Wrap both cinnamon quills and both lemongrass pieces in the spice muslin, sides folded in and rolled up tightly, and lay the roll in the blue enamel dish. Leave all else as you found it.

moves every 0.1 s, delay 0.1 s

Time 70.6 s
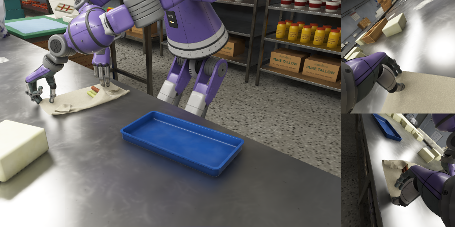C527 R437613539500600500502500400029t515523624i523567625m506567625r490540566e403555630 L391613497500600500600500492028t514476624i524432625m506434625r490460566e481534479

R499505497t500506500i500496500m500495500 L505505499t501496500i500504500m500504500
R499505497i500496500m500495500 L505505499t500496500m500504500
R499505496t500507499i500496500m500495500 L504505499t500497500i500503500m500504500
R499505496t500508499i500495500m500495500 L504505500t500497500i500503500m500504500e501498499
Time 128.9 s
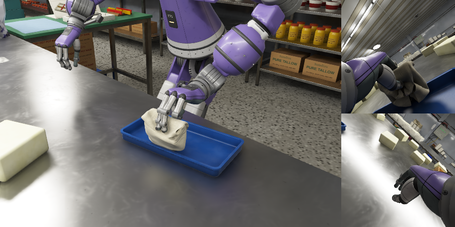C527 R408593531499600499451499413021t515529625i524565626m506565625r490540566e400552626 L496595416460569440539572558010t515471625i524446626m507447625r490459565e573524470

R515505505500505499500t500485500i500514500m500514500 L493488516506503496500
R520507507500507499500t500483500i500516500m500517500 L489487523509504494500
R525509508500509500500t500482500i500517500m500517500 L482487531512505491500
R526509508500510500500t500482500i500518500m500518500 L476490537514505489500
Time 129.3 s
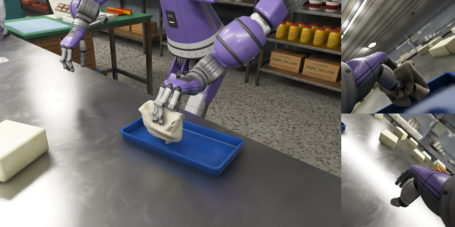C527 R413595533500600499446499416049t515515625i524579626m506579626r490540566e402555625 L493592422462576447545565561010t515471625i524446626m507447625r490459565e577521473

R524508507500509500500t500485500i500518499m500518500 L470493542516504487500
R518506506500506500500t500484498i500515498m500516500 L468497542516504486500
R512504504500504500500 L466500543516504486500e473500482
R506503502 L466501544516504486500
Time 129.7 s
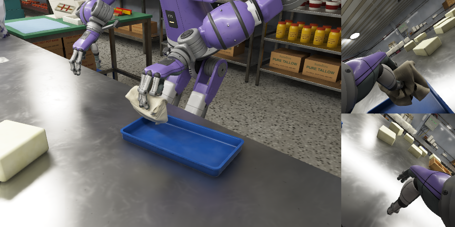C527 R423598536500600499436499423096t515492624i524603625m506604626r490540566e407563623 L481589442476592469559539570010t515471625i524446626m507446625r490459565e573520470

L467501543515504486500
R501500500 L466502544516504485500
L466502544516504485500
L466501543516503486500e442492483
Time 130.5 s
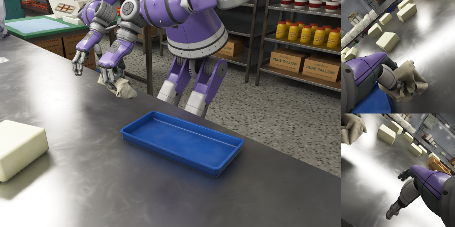C527 R424599536500600499435499424096t515488623i524605624m506606626r490540566e407564623 L456591477512599510571485569010t515471625i524446626m507446625r490459565e534518458

L467512541515501486500e439504509
L466515539514501486500e441509514
L468519534513500487500e447514517
L470520529512500488500
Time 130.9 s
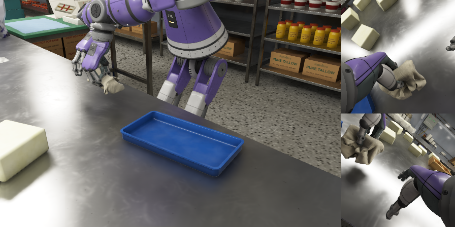C527 R424599536500600499435499424096t515488623i524605624m506606626r490540566e407564623 L444595494532590529566457562010t515471625i524446626m507446626r490459565e509520461

L476521518510500490500
L481521508508500492500
L486520497505499495500
L488517491503500497500
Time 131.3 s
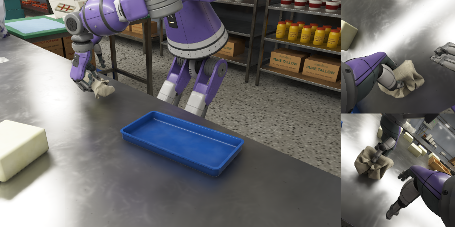C527 R424599536500600499435499424096t515488623i524605624m506606626r490540566e407564623 L433603503545579542558439554010t515471625i524446626m507446626r490459565e493527469

L489512489502500498500
L490508490
L492504493
L495502495500500500500
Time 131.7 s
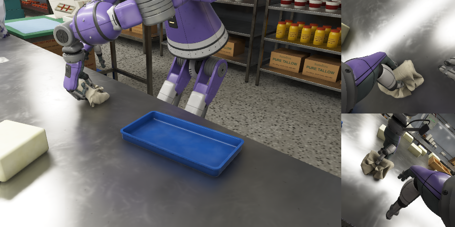C527 R424599536500600499435499424096t515488623i524605624m506606626r490540566e407564623 L429609500548575545555434551010t515471625i524446626m507446626r490459565e489531472

L497501497
hold
hold
hold
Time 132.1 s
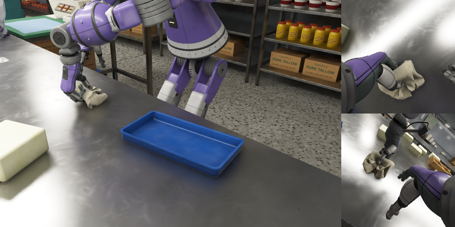C527 R424599536500600499435499424096t515488623i524605624m506606626r490540566e407564623 L427609498548575545555434551010t515471625i524446626m507446626r490459565e488532473

R506501496500501500500e501503492
R514502492501502500500
R525504485501504499500
R533506481501505499500
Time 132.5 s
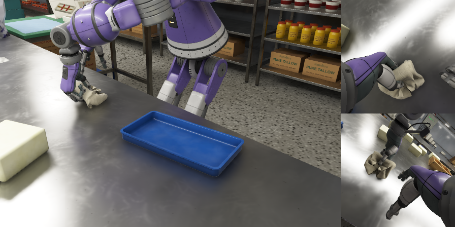C527 R427599535500600499434499425096t515488623i524605624m506606626r490540566e408566619 L427609498548575545555434551010t515471625i524446626m507446626r490459565e488532473

R538507477501505499500
R537508475502505499500e525522455
R532509475502504499500e523515460
R526511477501503499500e521511469
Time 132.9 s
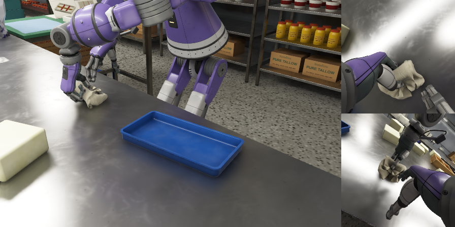C527 R441602526502600501429502430096t515488623i524605624m506606626r490540566e417576603 L427609498548575545555434551010t515471625i524446626m507446626r490459565e488532473

R519514483
R511516490500501499500
R506514495
R502509498500500500500
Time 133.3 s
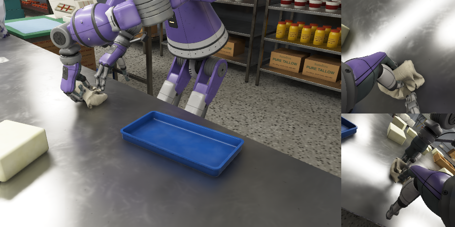C527 R449607519503600502427504432096t515488623i524605624m506606626r490540566e424580594 L427609498548575545555434551010t515471625i524446626m507446626r490459565e488532473

R500505500
hold
hold
hold
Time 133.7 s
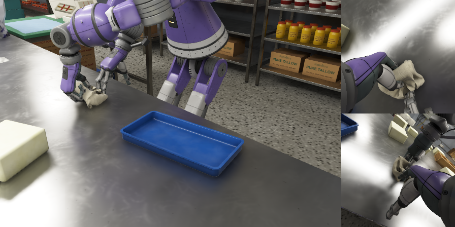C527 R450610518503600503427504432096t515488623i524605624m506606626r490540566e425580594 L427609498548575545555434551010t515471625i524446626m507446626r490459565e488532473

R500500500
R500502500
R500504500
R500505500
R501505500
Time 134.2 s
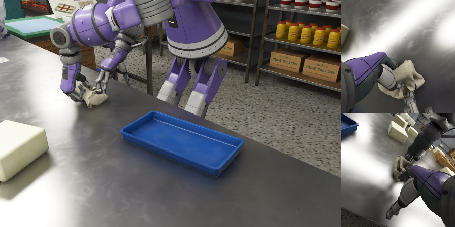C527 R450611518503600503427504432096t515488623i524605624m506606626r490540566e425580595 L427609498548575545555434551010t515471625i524446626m507446626r490459565e488532473

R501505500
R500504500
hold
R500500500
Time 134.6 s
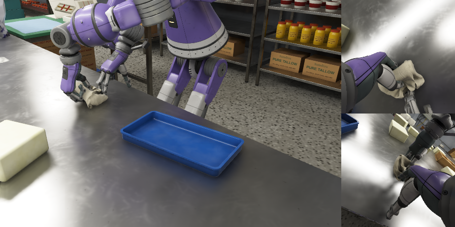C527 R450613518503600502427503432096t515488623i524605624m506606626r490540566e425581595 L427609498548575545555434551010t515471625i524446626m507446626r490459565e488532473

hold
R500500500m500501499
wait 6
R500501500
hold
L498500498
R500501500m500499501 L496500496
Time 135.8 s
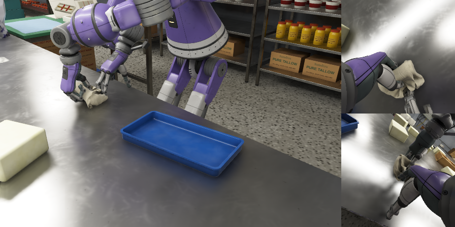C527 R450613518503600502427504432096t515488623i524605624m506607625r490540566e425581595 L427609498548575545555434551010t515471625i524446626m507446626r490459565e488532473

L494500495
L493500493499500501500
L492501492
L491501491
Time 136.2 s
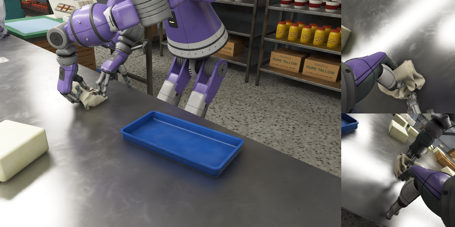C527 R450613518502600502427503432096t515488623i524605624m506606625r490540566e425581595 L425609496548576544556435552010t515471625i524446626m507446626r490459565e487532474

L491500492499500501500
L492500492
L494500494
L495501496
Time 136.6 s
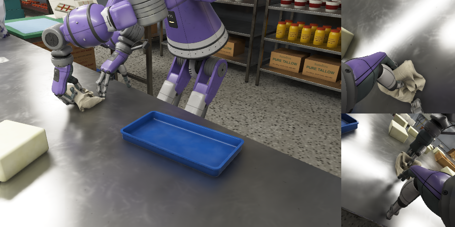C527 R450613518502600502427503432096t515488623i524605624m506606625r490540566e425581595 L421610492547577544556436552010t515471625i524446626m507446626r490459565e484532476

hold
hold
hold
R500495501t500505501i500491501m500494500 Lt500499500i500499500m500498500
R500489501t500511501i500485501m500489500 L500499499t500508500i501487501m500486501
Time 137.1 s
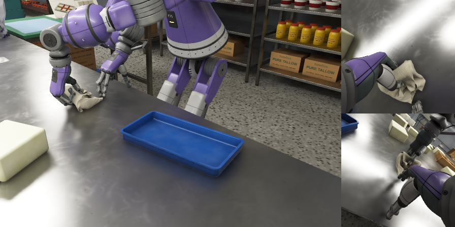C527 R450613518502600502427503432096t515488623i524605624m506606625r490540566e425581595 L421610492547577544556436552010t515471625i524446626m507446626r490459565e483533477

R498481500500496499500t500511501i500486501m500488500 L500499499499500501500t500517500i501477501m500478501r500501501
R495477500500491500500t500512500i500489500m500488500 L500498499t500520500i499476500m499476500
R490480500499482500500t500511500i500495500m500489500 L500499500499500501500i499483499m499482499
R486487501499475501500t500505500i500496500m500495500 L499499499499500501500i500486499m500486499
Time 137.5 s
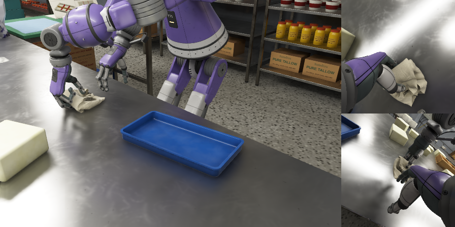C527 R449605518502600502433503426072t515502624i524588625m506591625r490540566e421578596 L420609492546578543557437553048t515488625i524425626m506424626r490460566e484532476

R483492502499471501500i500499500m500499500e465475523 L499500499499500501500i500488499m500488499
R483494502499469500500t500506500i500496500m500498500r500500499 Li500488499m500489499
R482495501499468500500t500502500i500499500m500498500r500499500 L500501499499500501500i500489499m500491500
R483496501499467500500t500506500i500497500m500496500r500500499 Li500489499m501492500
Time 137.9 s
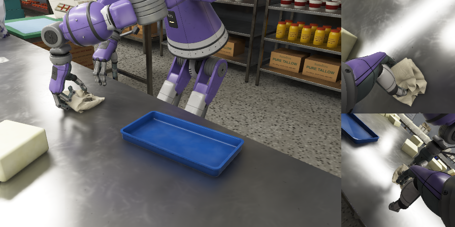C527 R443602519500600502464502407065t515507624i524585625m506588625r490540566e410570603 L420608492545579542558439554060t515492625i523418625m506416624r490460566e484532476

R485497500499467500500t500499500i500502500m500499500r500500501 L500501498499500501500m501493501
R487498499499467499500 L500501498
R490499498500468499500i500502500m500501500 L500501498499500501500i501492500m500496501
R491500498500467500500 L499501498
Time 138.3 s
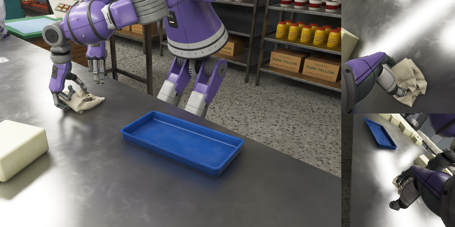C527 R436600519500600500515500401061t515509624i524585625m506585625r490540567e399556610 L420608491543581541559441555065t515492625i523413624m507412625r490460566e485531475

R492500498500467500500r500500499 L499500498499500501500i501494501m500498501
R492500498500469499500 L499500498499500501500i501495501m500499501
R493500497500473499500 L499500498499500501500i501497501m500500501
R496500498500477500500 L499500498498500501500i501498500m500504500
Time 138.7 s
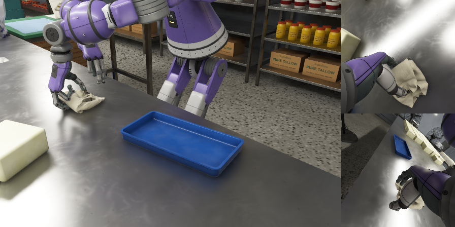C527 R433600518500600500552500415062t515508624i524585625m506585625r490540566e396550608 L419607491542582539560443556067t515492625i524411626m507410626r490460566e486531474

R498500499500485500500 L499500499498500502500
R499500500500493500500 L498499499498499502500i500499499m500504499
R499501500500498500500 L497498498498499503500i500501500
L496496496496500505500i500503500
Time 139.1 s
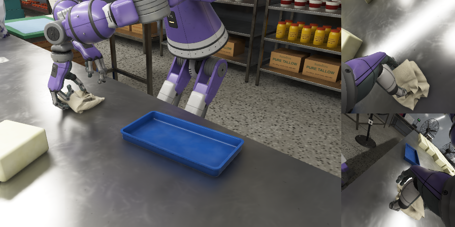C527 R432600518500600500570500429062t515508624i524585625m506585625r490540566e395549604 L419607490540584537561445557065t515492625i524410626m507414625r490460566e486530474

R500500500 L496492493492501508500i499504500e507489493
L496487491489502511500e511485490
L499480487487504515500e519482485
L505475483487507517500i500501500e529482480
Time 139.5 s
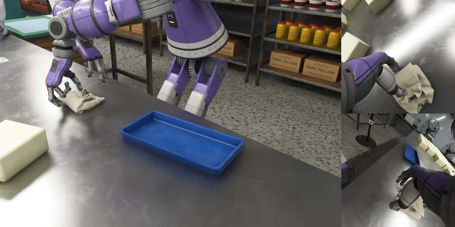C527 R432600518500600500571500429062t515508624i524585625m506585625r490540566e395549604 L417604487531591528567459561063t515492625i524414625m506415625r490460566e489526471

L511472477488510516500e536482479
L515474474489512514500e540485480
L515481478493510509500
L512489484496507505500
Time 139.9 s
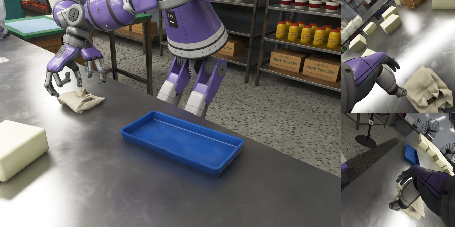C527 R432600518500600500571500429062t515508624i524585625m506585625r490540566e395549604 L420594477511599508581486557062t515492625i524414625m506415625r490460566e503519463

L506493491498504502500
hold
L500500500
hold
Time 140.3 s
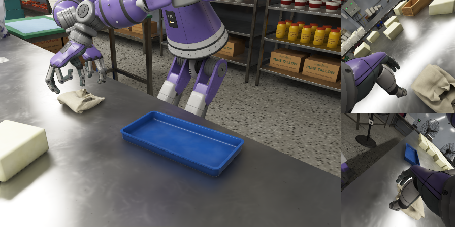C527 R432600518500600500571500429062t515508624i524585625m506585625r490540566e395549604 L423591473507600504585492551062t515492625i524414625m506415625r490460566e509518461

hold
R500501498t500506500i500495500m500494500 L507501500500501501500
R501501496t500511500i500489500m500489500e500498494 L516501500
R502502492500499500500t500512500i500488500m500488500e500498490 L530503500499502502500
R502503488t500501500i500499500m500499500 L541504500499504503500
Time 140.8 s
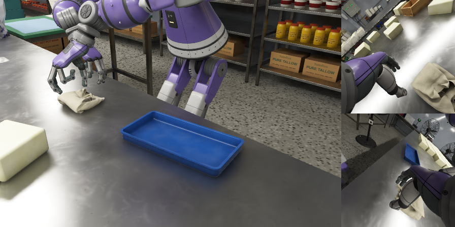C527 R432601517500600500571500429052t515513624i524581626m506580626r490540566e395549603 L425591473506600504586493551062t515492625i524414625m506415625r490460566e512518460

R502505485500498500500t500505499i500498499m500497499r500500499 L550505500499505503500
R502504485t499500500i500497500m500497500r500500501 L551504500499505503500
R502504485t500504500m500495500r500500501 L546504500499504503500e549500501
R501505486500499500500t500500501i500499500m500500501 L537504500499503502500
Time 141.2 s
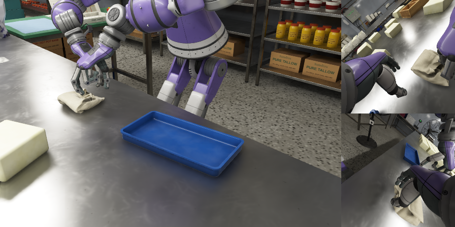C527 R433602512500600500572500431039t515520624i524575625m506574625r490540565e396550598 L444592473502600502589498546062t515492625i524414625m506415625r490460566e532519458

R500507486t501508499i499497499m500497499r500500499 L525502500499502501500
R500509489500499500500t500502500i500498500m500499500r500500499 L513502500
R500513492t500505499i500497500m500496499 L505501500500501500500
R499517495t500498500i500500501m500500501
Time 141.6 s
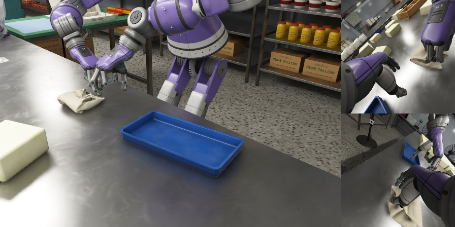C527 R433605506500600500573500432031t515524624i523571625m506571625r490540566e398551592 L455593473499600500590501543062t515492625i524414625m506415625r490460566e544519459

R499518497m500501500r500500501
R499516499i500501500
R499512500500500501500
R499509500
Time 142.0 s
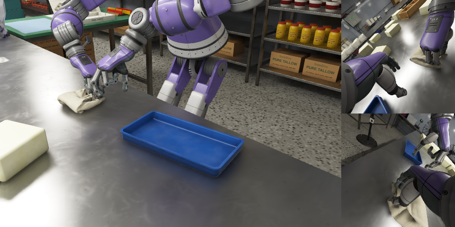C527 R433611505500600500573500432033t515523624i523571626m506571625r490540566e400554591 L455594473499600500591501542062t515492625i524414625m506415625r490460566e545519459

R500504500
hold
hold
R500504501500500500500t500502500i500499500m500498500
Rt500504500i500496500m500496500
